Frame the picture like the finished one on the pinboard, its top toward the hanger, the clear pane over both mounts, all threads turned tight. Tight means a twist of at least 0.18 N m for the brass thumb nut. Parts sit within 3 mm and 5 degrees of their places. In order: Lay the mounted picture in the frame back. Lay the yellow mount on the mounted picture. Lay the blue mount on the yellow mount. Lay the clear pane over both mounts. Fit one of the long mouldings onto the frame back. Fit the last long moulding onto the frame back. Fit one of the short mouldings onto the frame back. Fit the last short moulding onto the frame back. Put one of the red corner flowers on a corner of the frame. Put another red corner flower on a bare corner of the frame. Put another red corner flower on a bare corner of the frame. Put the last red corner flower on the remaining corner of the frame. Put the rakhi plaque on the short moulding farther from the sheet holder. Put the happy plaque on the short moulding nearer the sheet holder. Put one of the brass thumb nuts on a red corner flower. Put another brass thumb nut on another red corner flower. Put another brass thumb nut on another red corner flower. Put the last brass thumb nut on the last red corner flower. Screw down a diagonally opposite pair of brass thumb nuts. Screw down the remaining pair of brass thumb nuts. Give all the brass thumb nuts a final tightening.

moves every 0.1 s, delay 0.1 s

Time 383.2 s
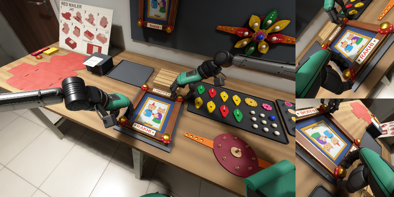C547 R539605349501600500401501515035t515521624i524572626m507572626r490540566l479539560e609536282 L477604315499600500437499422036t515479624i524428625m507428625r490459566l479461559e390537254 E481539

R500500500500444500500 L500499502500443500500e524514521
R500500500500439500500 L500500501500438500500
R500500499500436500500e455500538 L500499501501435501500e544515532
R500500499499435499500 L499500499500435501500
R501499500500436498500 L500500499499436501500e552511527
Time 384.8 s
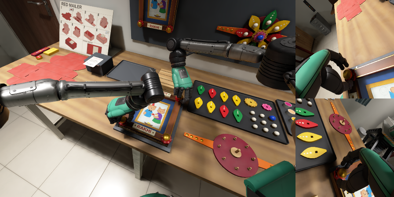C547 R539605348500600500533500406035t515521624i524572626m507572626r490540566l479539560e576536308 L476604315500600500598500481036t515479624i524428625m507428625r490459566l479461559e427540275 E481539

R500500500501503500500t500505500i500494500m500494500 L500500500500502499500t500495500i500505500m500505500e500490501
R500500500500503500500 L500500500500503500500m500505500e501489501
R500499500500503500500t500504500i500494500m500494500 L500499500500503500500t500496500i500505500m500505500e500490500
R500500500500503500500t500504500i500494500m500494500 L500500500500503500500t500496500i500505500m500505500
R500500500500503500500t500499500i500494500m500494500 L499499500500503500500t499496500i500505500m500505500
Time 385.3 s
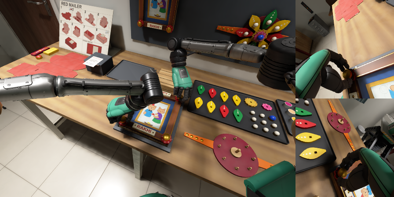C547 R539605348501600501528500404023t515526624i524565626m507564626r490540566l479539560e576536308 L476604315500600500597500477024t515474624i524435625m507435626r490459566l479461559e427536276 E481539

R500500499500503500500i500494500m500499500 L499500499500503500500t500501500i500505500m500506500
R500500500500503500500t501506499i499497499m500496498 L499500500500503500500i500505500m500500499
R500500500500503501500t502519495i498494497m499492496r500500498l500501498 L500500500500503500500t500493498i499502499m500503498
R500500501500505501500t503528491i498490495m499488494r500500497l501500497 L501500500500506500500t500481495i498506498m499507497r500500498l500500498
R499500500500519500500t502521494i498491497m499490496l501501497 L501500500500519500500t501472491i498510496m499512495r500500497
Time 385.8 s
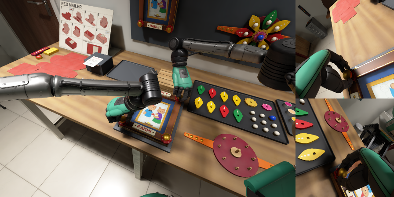C547 R539605348500600500523500403019t515528624i524561625m506562626r490540565l478539558e577536308 L476604315500600500596500472020t516473624i524439625m507438625r490459566l479461559e426535275 E481539

R499499499500535500500m500489496r500500497l501501497e513501494 L500500500500535500500i498511496m499512495l501500497
R499499499501551500500t501519494i498491497r500500497 L499500500500550500500i498512496m500513495r500500497
R499500500501559501500l500500498 L499500500500559500500r500500497l501499498
R499500500500563501500r500500497l500500498e541501475 L499500500500563500500t501472489i498513495m499513494l500500498
R499500501500564501500t502521493i499491497m499488495l500500498 L499500500500565500500r500500497l500500498
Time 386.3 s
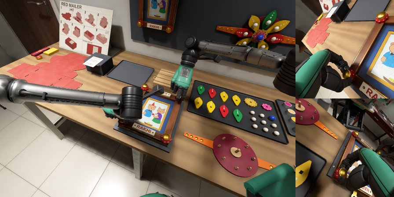C547 R538605348500600501452501412018t514529624i523560625m507563626r490540560l479540554e585538304 L477605316500600500552500415018t517471624i523439625m507439625r491460562l479460556e415530271 E481539

R499500501500565500500t503524492i498489496m498486494r500501497l500501498 L499500500500565499500t500472489l500500498e455488469
R500500501501563501500t504526491i498488496m498485493l500501498 L499500499500563499500m500513494r499500497l500499498
R500499501501555501500t504527490m499484493 L499500499500555499500e476485478
R500499502501547501500r499501499l500501499 L499500500500547499500t498474490r500499498l500499498
R500499502501541500500i498487495 L499500500500541499500
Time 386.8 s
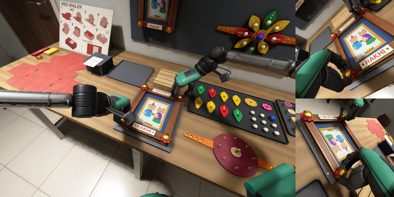C547 R538605348500600500400500496017t514529624i524560625m506563626r491541557l478541552e606537287 L477605315499600500453499411017t518470624i523438625m505438625r490460558l479459553e396524259 E481539

R501500501501536500500 L499500501500536499500
R501500501501532500500i497488495r500501499 L499500501500532499500t498474490m500514494r499499499l500499499e496510499
R502500501500532500500 L499500501500532499500e490534498
R501500500500535500500 L499500500500534499500
R501500500500536499500 L499499500500536499500t497474490r500498499
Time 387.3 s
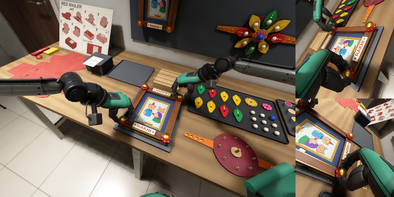C547 R538605348500600500416500554017t514530624i524560625m507563626r490543556l478542551e613537276 L477605315500600500411500454017t517470624i523438625m506438625r490458556l478458551e394524257 E481539

R501500500500536499500 L500500499499537500500
R502500500500536500500t504518494i498492497m498487494 L500500499499537500500
R502499501501536500500t505521493i498491497m498486494 L500499499499536500500e518517515
R502499501501536500500t505524491i498489496m499485493 L500499499500536500500
R501499501500537500500t505527490i498488496m499484493 L500500499500536500500
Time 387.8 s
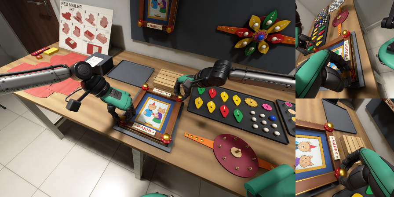C547 R538605348500600500467500594017t515529624i524560625m506563626r490543556l478542551e614537275 L477604315500600500402500520017t517470624i523438625m505438625r490457556l478458551e400540262 E481539

R501499500500536500500t504527490e489497519 L500499499500535500500t495474490e526506517
R501499500500533500500m499484492 L500499498500533500500
R502499500500531500500 L500499499500531500500
R502500500500530500500 L501500499500530500500e527500514
R502499499500523499500 L501499499500523501500t492473490
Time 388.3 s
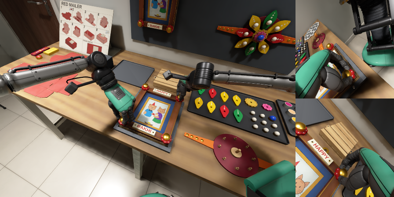C547 R538605348499600501517500599016t514529624i524559625m506563626r490543556l478542551e609537282 L477605315501600500424501565017t518470624i523440625m505438625r490457556l478458551e410543268 E481539

R502499499500512499500 L500499498500512501500
L499499498500504501500
hold
hold
Rt508527490i498490496m499483492
R503499500499507500500 L500500498500506500500t493473489
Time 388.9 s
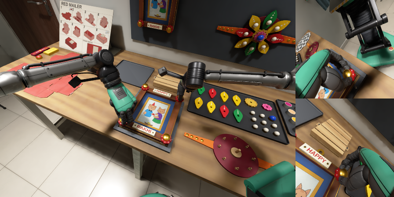C547 R538605348500600501532499595016t513529624i524558625m507563626r490543556l478542551e606537287 L477605315501600499435501576017t517471624i523439625m505439625r490457556l478458551e415542271 E481539

R503499500499518500500 L500500499500518500500
R503499500499527500500 L500500499500527500500
R502500499500531500500e480498521 L501499500501530500500
R502499499500525500500 L501499500501525501500
R502499498500514500500 L502499500501514501500t491474489
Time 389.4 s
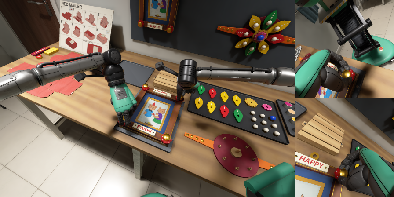C547 R538605349500600501558500581016t513529624i524558625m507563626r490543556l478542551e600537293 L476605315501600499460501592016t518470624i523440625m505439625r490457556l478458551e423543274 E481539

R502499498499505500500
Rt509527489m498482491 Lt489474489i499510496m501515493
hold
R503499498499503500500 L503499499500503500500
R503499498499512500500t510527490i498492497m498481491 L502499499501512500500t488474489i498509497m500514494e511495504
